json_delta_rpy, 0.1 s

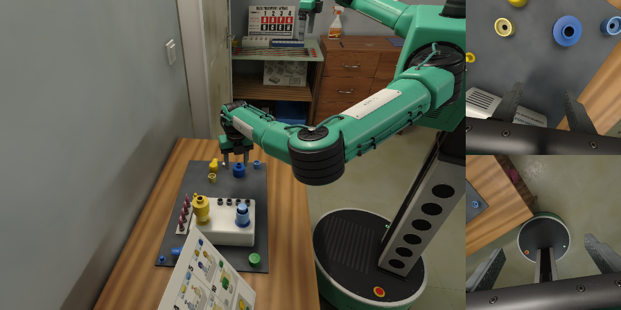R 494 -80 476, 0 0 -100, 0 -100 0, 110. L 556 392 135, 0 0 -100, -76 -65 0, 57. Base. Camera 197 1049 764, 39 -68 -62, -88 -48 -2

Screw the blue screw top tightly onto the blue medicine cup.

{"left": {"position": {"x": 7.9, "y": -18.1, "z": -7.4}, "rotation": {"roll": -0.1, "pitch": 0.3, "yaw": 6.7}}}
